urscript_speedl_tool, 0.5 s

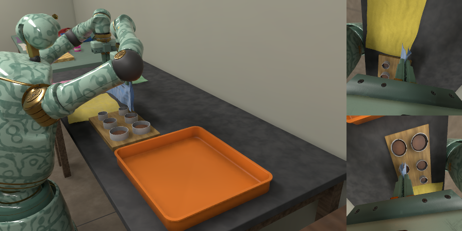R -191 397 1207, 0 100 0, -87 0 -49, 3. L -318 396 1427, -1 100 0, 88 1 48, 2. Base. Camera 606, -2 41 91, 100 4 0

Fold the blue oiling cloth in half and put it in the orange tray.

speedl(in_tool([0.000, 0.000, 0.000, 0.00, 0.00, 0.00]), a=5) # right
rq_move(246) # right
speedl(in_tool([0.000, 0.000, 0.000, 0.00, 0.00, 0.00]), a=5) # left
rq_move(246) # left
set_base([-0.012, -0.296, 0.005])
